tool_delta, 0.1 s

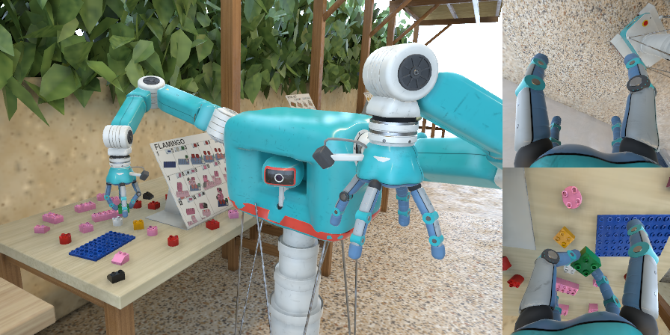R -387 395 1092, 0 100 0, -92 0 -38, 27, tips 0 -20 122, 76 0 122, 0 19 123, -84 0 118. L 182 208 480, 0 100 0, -72 0 70, 126, tips 0 73 123, 73 0 123, 0 -73 123, -73 0 123. Base. Camera 482, 0 24 97, 100 -1 0

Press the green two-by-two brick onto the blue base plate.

R502509509500500520485t500509496i500500500m500485493r500500500 L500500500
